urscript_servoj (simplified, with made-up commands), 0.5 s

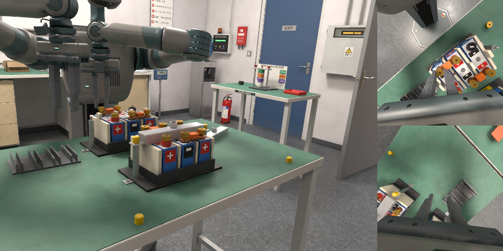R joints 114 39 -101 103 -71 90 -73, 584 -201 202, 0 0 -100, -71 -71 0, 44. L joints 98 5 -80 129 -78 94 -73, 336 -54 147, 1 -1 -100, 31 95 0, 23. Torso joints 649. Base. Camera 1440 -287 378, -85 46 -26, 47 88 5
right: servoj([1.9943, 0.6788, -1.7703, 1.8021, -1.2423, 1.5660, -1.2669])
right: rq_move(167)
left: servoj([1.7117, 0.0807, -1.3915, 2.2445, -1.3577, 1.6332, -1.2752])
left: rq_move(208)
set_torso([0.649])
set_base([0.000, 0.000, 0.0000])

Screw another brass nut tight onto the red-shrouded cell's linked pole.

right: servoj([1.9935, 0.6782, -1.7707, 1.8028, -1.2431, 1.5651, -1.2658])
left: servoj([1.6083, 0.0598, -1.3083, 2.2442, -1.3811, 1.7504, -2.5272])
left: rq_move(254)
set_base([0.000, 0.000, -0.0001])
